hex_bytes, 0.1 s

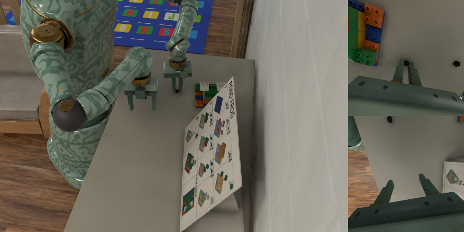R -112 938 966, 0 100 0, 100 0 -3, 68. L 13 1030 1171, 0 100 -1, -100 0 -6, 14. Base. Camera 1790, 0 71 70, 100 0 0

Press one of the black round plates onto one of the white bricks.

800800800800800800627800800800800800800E02800800800
